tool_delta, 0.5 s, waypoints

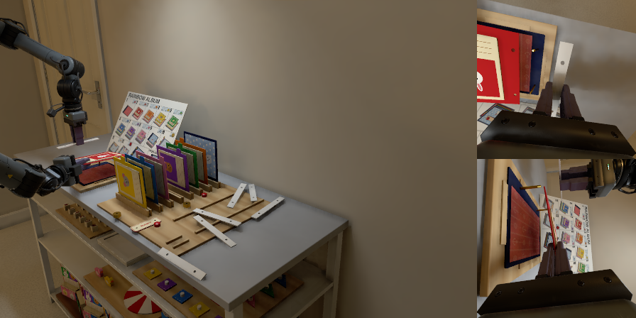R -548 465 1270, 26 6 96, -9 -99 8, 5. L -640 442 1454, 0 100 1, -71 0 71, 19. Base. Camera 555, 0 34 94, 100 1 0

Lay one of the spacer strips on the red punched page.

R530494513496500498495 L500500500500500500495 B500500500
